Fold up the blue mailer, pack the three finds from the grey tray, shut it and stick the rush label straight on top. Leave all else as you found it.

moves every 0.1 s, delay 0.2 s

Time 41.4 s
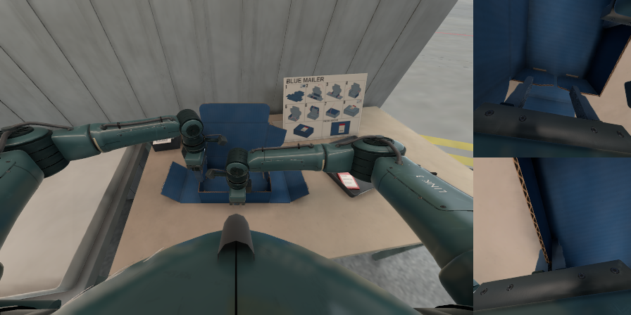C546 R500631321498600500499500600003e573561309 L468615341500600502498502400069e404550302 E500547

R499494500
R498472500
R500452501500500499486
R506449503500503499500e509471505
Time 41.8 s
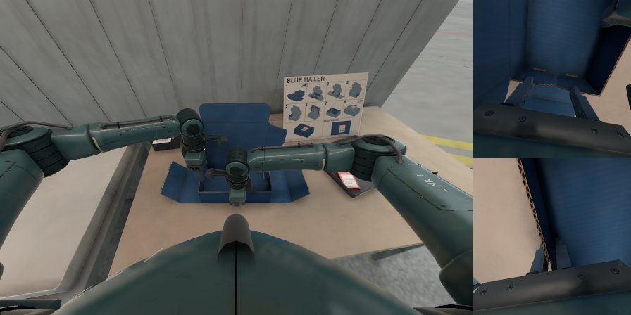C546 R500628320499600500499500600016e573560309 L468615341500600502498502400069e404550301 E500547

R513455505499508500500e515473502
R529472509498519501500
R546489513496530502500
R558499516495535502500
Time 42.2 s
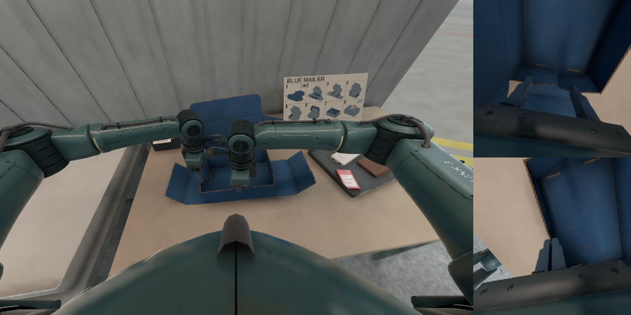C546 R503608321498600500507500600003e577549311 L469615340501600502498502400070e404550302 E500547

R556502516495536502500
R555503516495537501500
R553503516496536502500
R541502513497527502500e527497479
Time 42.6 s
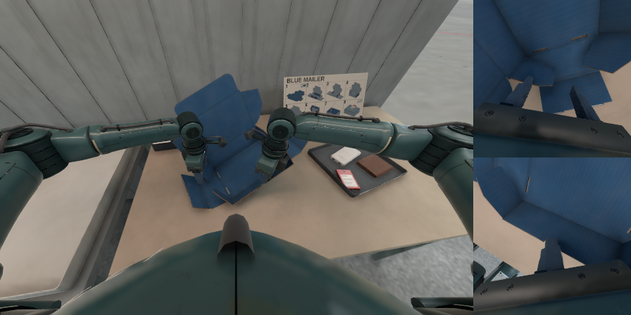C546 R529606329492600497560507580000e601549299 L468617340500600503498503400071e404551301 E500547

R519502506498513501500e511497491
hold
R499501500500500499500 L500502500
hold
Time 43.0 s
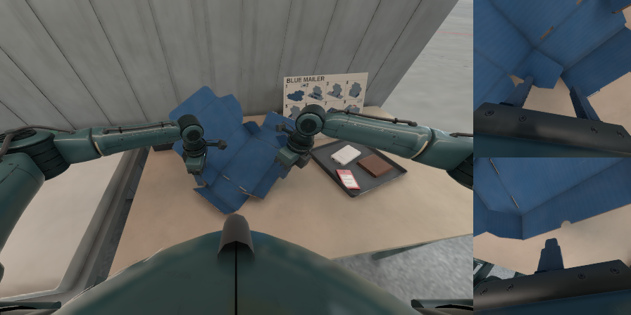C546 R539607332488599496578511562000e608548293 L468619339500600501498501400070e404551301 E500547

R500500500500500500500 L500500500500500500500
R509500503499506501500
R525501508498516501500
R539501512497526501500
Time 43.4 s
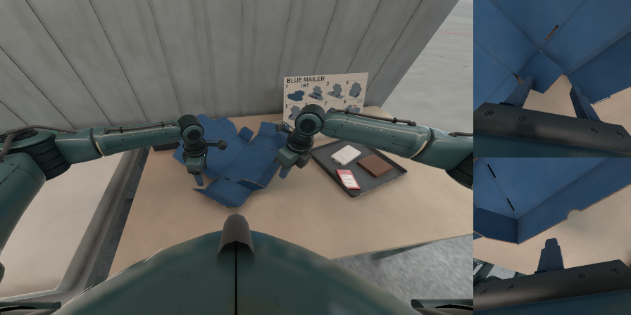C546 R539607332489599496578511561000e608548294 L468619339500600501498501400070e404552301 E500547

R547501515497532502500
R549505515497531502500
R547513513498528502500
R537525509498520503500
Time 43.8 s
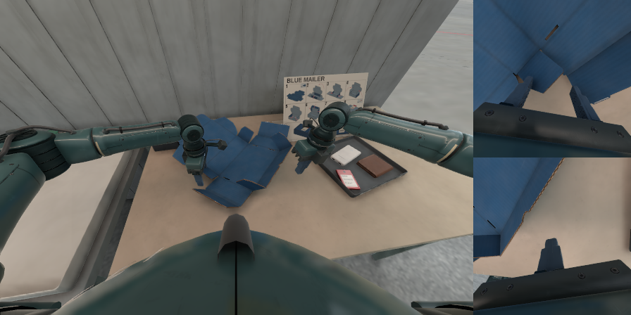C546 R557607337485599498595515525000e616548286 L468619339500600501498501400070e404552301 E500547

R522539504499510503500e504509492
R507546501500503503500
R496544500501500503500
R486529500500499505500
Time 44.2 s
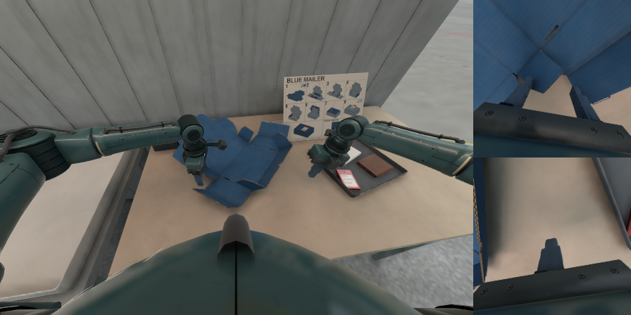C546 R571620341480598499598520501000e621550279 L468619339500600501498501400070e404551301 E500547

R477505500500499508500
R473490500500500509500
R474487499500500509500
R477486499500500508516
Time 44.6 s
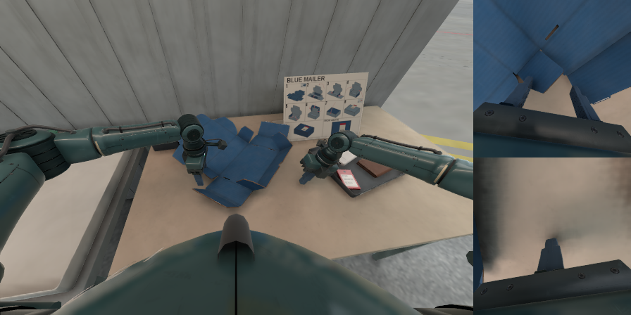C546 R564628341471596499596529502000e618555280 L468619339500600501498501400070e404551301 E500547

R481480500500500505500
R481477500500500503532
R479478500500500502500
R476481500500500502533e495493509
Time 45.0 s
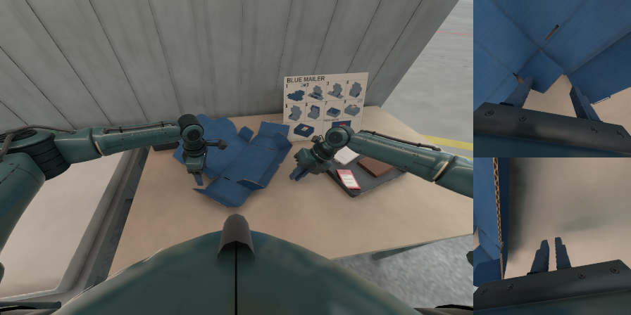C546 R554620341462592499592538501018e618555281 L468619339500600501498501400070e404551301 E500547

R475485499501500500500
R476488499503501498532
R477491500505502497500
R476495500506503498518
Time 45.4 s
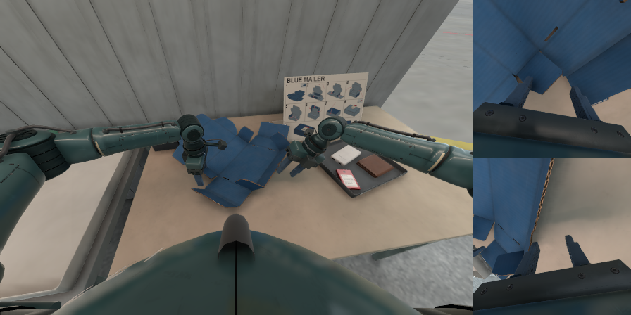C546 R543613340461592500592539502054e616553285 L468619339500600501498501400070e404552301 E500547

R473499500507503500500
R471504500508503500500
R472508500509504499500
R480513499510504495490
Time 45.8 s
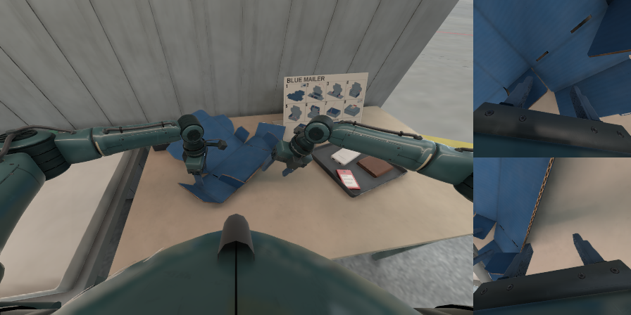C546 R532611340463592511593537501076e612553288 L468619339500600501498501400070e404552301 E500547

R493517499511503489500
R503519500513503484480
R507520501514503483500
R508518501513502484460
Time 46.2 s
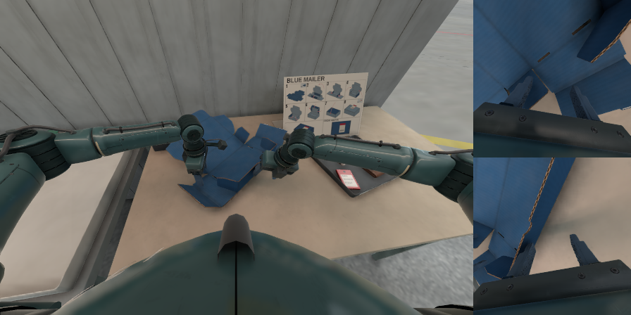C546 R526618340478593530597523502057e606557293 L468619339500600501498501400070e404552301 E500547

R507515501512501485460
R505511501509501488464e488505507
Re493500505
hold
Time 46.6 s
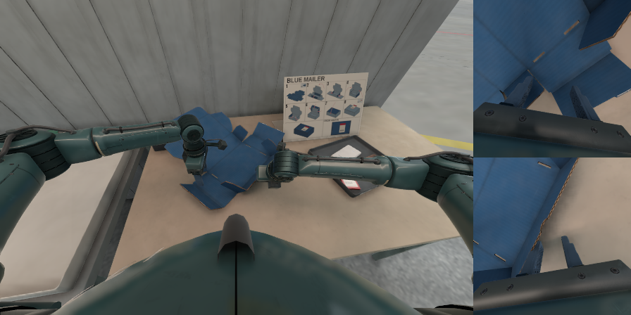C546 R529624340496589545600503502031e602560295 L468619339500600501498501400070e404552301 E500547

hold
hold
hold
hold
